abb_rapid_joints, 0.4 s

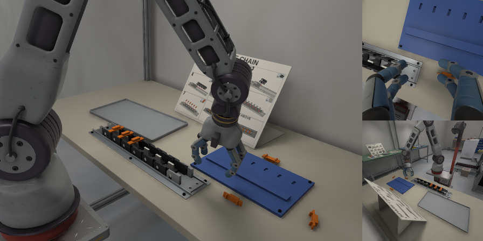R joints 35 18 127 30 37 12, 684 -180 925, 20 23 -95, 33 -93 -16, 65, tips 18 -41 147, 18 41 147, -18 41 147, -18 -41 147. Torso joints 378. Base. Camera 154 -574 1341, 64 64 -42, 71 -70 3
MoveAbsJ [34.9,17.8,127.4,30.4,36.9,12.1], vmax, fine, tool0;
g_MoveTo 65.4;
Set_thumb [18.3,-40.7,146.8];
Set_index [18.4,40.7,146.6];
Set_middle [-18.4,40.8,146.7];
Set_ring [-18.4,-40.8,147.1];
Set_torso [378.4];
Set_base [0.0,0.0,0.0];

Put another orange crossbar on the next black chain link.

MoveAbsJ [36.5,20.5,127.3,23.2,23.3,29.8], vmax, fine, tool0;
g_MoveTo 65.3;
Set_thumb [18.3,-40.8,146.8];
Set_index [18.4,41.0,146.6];
Set_middle [-18.4,41.1,146.8];
Set_ring [-18.4,-41.1,147.1];
Set_base [0.0,0.1,0.0];
